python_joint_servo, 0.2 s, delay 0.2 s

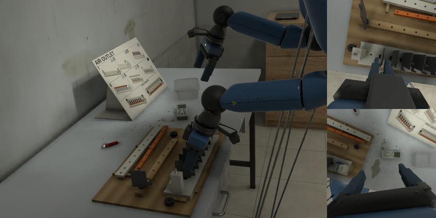R joints 2 -18 128 0 -85 146, 407 -225 217, 42 -1 -91, 48 -85 23, 94. L joints -5 -28 110 -2 -59 5, 339 202 77, 39 0 -92, 0 -100 0, 17. Torso joints 788. Base. Camera 40 1060 645, 36 -85 -39, -93 -34 -10
right.servo_j([0.034, -0.316, 2.237, 0.007, -1.487, 2.551])
right.gripper.move(0.094)
left.servo_j([-0.082, -0.487, 1.917, -0.037, -1.032, 0.093])
left.gripper.move(0.017)
torso.move(0.788)
base.move(0.000, 0.000, 0.000)

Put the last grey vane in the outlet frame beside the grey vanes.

left.servo_j([-0.081, -0.497, 1.989, -0.036, -1.094, 0.089])
